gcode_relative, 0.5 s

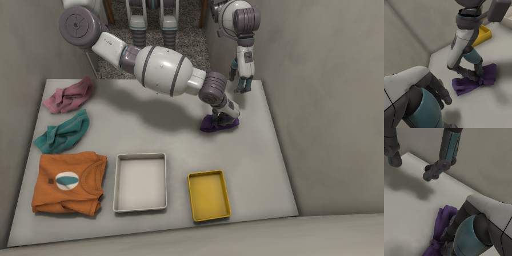R 641 236 41, -2 -15 -99, 20 97 -16, 0, tips 19 44 154, 30 62 155, 6 62 154. L 510 320 114, 0 0 -100, -98 -21 0, 42, tips 21 -27 153, 30 -89 155, 6 -89 155. Base. Camera 1018 -44 822, -40 18 -90, 15 98 13

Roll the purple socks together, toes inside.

T1 G91 G1 X-1.3 Y-14.1 Z32.9 A-1.1 B0.3 C-5.1 S0.0
